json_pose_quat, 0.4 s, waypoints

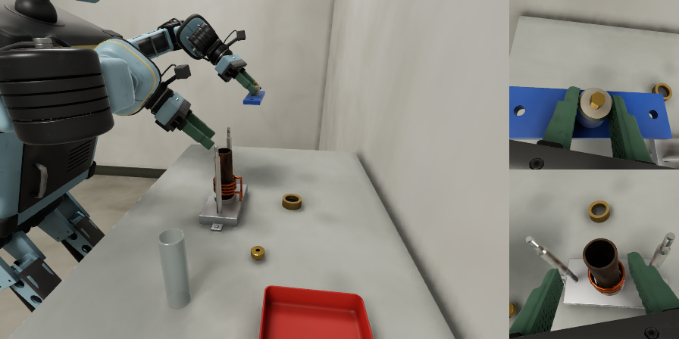R 450 -3 1035, 72 16 -68, 21 -98 0, 64. L 529 264 1106, 75 -13 -65, -18 -98 -1, 29. Base. Camera 628 -630 1251, -10 90 -42, 99 11 1
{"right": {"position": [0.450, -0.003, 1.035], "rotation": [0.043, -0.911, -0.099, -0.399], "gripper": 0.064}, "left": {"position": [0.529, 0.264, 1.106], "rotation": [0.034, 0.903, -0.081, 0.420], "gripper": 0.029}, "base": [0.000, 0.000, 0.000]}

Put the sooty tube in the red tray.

{"right": {"position": [0.483, -0.002, 0.977], "rotation": [0.033, -0.914, -0.076, -0.396]}, "left": {"gripper": 0.001}}
